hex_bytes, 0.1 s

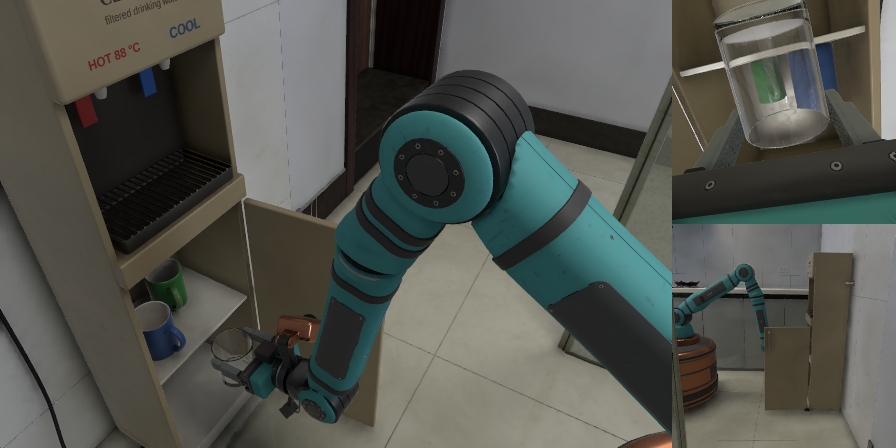R -194 820 641, -83 17 53, -54 0 -84, 78. Camera 1211, 0 62 78, 100 0 0

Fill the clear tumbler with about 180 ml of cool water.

6C97DF7CD800800800606
